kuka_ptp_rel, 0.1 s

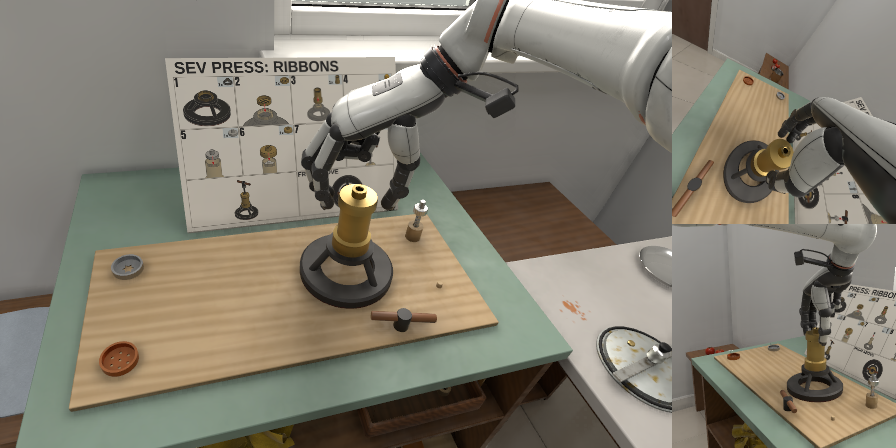R joints 22 50 50 10 94 -118, 762 -133 176, 0 0 -100, 48 88 0, 70, tips 21 21 176, 34 112 178, 9 112 178, -14 57 94, -30 55 85. Torso joints 456. Camera 343 163 559, 64 -40 -65, -46 -88 10

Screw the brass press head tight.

GRIP(68.9)
SET_thumb({thumb_x 0.0, thumb_y 0.9, thumb_z 0.0})
SET_index({index_x 0.0, index_y -1.7, index_z 0.0})
SET_middle({middle_x 0.0, middle_y -1.8, middle_z 0.2})
